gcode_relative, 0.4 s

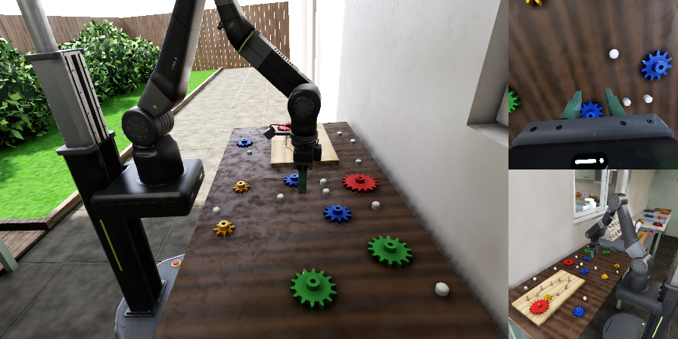R 511 -148 92, -3 1 -100, 13 99 1, 44. Base. Camera 441 -816 490, -8 89 -46, 100 4 -8

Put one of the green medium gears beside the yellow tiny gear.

G91 G1 X-1.7 Y-111.2 Z-0.2 A0.3 B-0.6 C-6.0 S43.6
